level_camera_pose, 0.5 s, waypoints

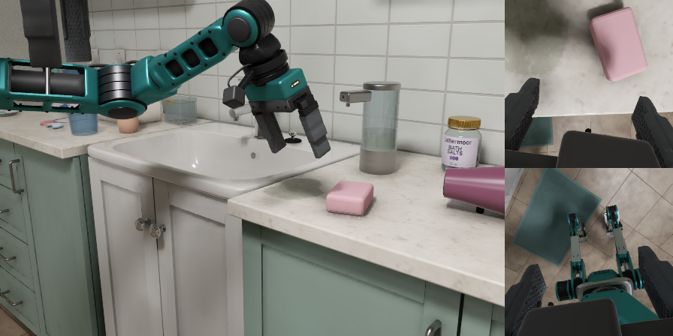R -206 19 554, 0 100 0, 3 0 -100, 94. L 71 177 783, 37 92 16, 60 -11 -79, 94. Camera 1145, 0 26 96, 100 1 0
R449505389500600500503500400094 L518544446537592516560489421094

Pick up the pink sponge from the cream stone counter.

L524546443536592516565488425094
